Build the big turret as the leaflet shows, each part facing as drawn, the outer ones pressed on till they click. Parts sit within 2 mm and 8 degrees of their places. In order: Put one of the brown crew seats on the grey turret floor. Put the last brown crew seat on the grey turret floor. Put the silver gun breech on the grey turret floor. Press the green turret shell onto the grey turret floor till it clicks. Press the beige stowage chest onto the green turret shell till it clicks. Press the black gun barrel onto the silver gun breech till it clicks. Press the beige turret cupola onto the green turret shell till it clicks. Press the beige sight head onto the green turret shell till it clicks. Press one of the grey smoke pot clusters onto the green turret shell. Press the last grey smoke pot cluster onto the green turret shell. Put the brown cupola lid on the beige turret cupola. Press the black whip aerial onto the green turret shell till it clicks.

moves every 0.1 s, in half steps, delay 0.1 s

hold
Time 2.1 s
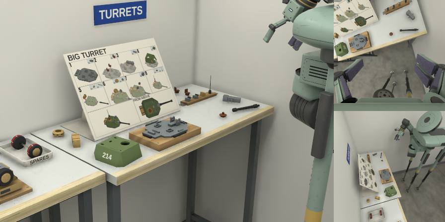C520 R595573623461590521582524552120e689573594

Re498506511
Re495514527
hold
Re496506514
hold
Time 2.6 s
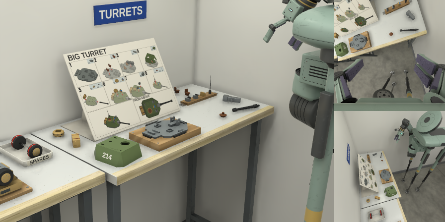C520 R595573623461590521582524552120e689575598

hold
hold
B500501500
B501506500
B501513500
B502522500
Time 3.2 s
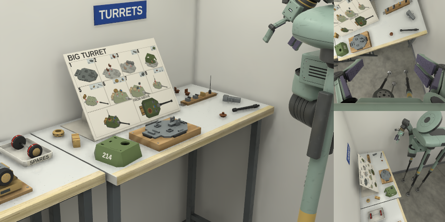C520 R594573621461590521582524552120e687575597

B503529500
B504534500
B504538500
B504540500
B504541500
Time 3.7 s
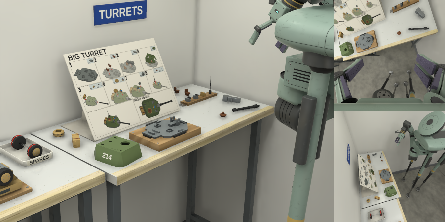C520 R579573611461590521582524552120e672575587

B503539500
B503535501
B503531501
B503525500
B502518500
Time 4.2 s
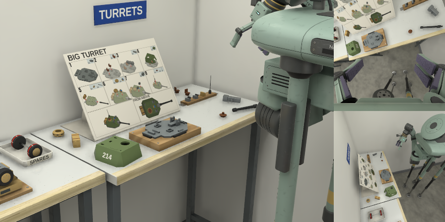C520 R564573601461590521582524552120e657575577

B501509500
hold
hold
hold
hold
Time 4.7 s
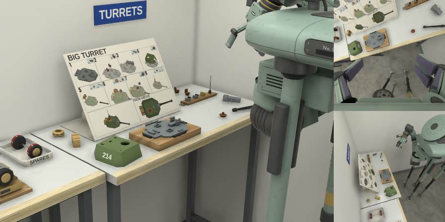C520 R562573600461590521582524552120e656575576

hold
R492508518505502496500
R481516536509504490500
R468526560514504485500
R461532580517506483495
R457536594520506484500e459480553
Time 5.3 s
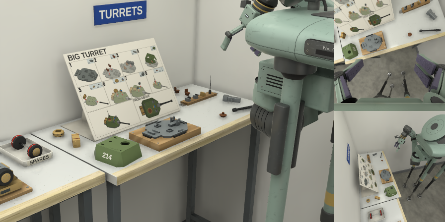C520 R558577609468591528585514551120e651569580

R458538598518506485490e455492565
R458540602517506488500e456498562
R460540601516508492493e456514567
R464538600513506495500e459522563
R464540602511506496489e463516551
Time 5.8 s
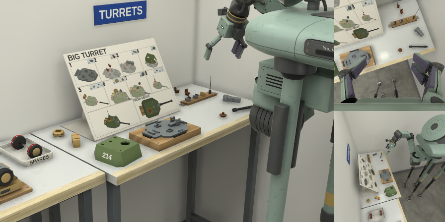C520 R547587634480589541588498547103e639570597

R465542604510506499500
R465540604511504500488
R467540603509504501500
R469540603509504501489
R467540605508504504500
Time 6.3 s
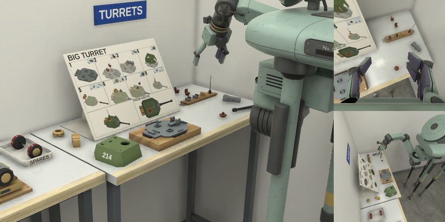C520 R539597661484586548590493543087e630573607

R467540605508504504492
R467538605506504504500
R466540606506504504496
R467540605
R469540603501502504500
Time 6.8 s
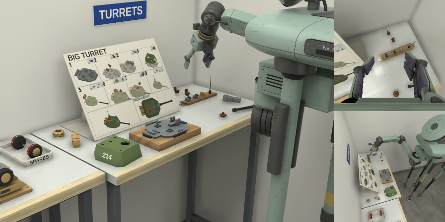C520 R531607688483584552591493540074e618579618

R467542605499504504500
R467544603498504505500
R470544594495502504500
R471546587492500503500
R478540569494500502500
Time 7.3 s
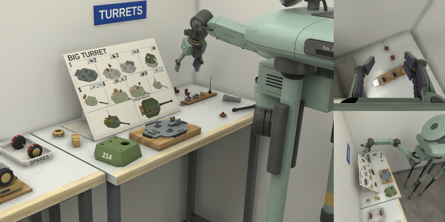C520 R523618713482585549592497539074e599587627

R485530548494502502500
R494516525
hold
hold
R500500500
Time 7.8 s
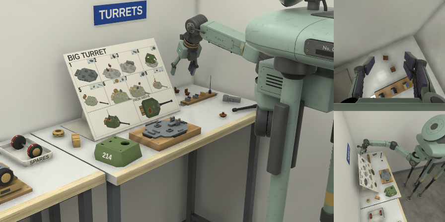C520 R520624722481587546592500538074e592589629

R498502501501500502493
R496506501
R494512502500500500480
R491522503
R487530505500500500477
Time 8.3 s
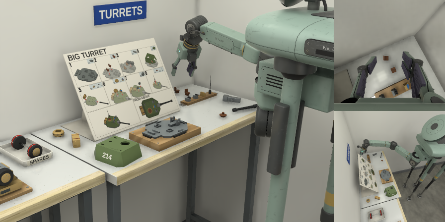C520 R519625722481587546592500538058e591591629

R484538503
R484544503500500500490
R488552502
R494550502
R498544501
